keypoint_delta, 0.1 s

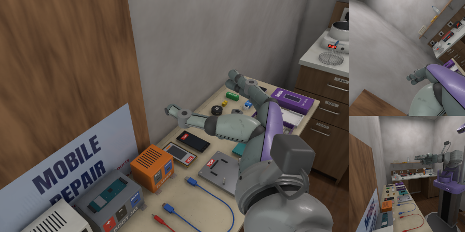R 34 209 286, -68 -2 73, 73 8 68, 93, tips 15 -10 122, 24 103 119, 6 105 123, -9 32 81, -20 34 76. Base. Camera 1618, -3 65 76, 100 5 0

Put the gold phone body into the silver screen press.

R499499502499501497498498498t500500500i500500500m500500500r500499497l502499496 B500500500
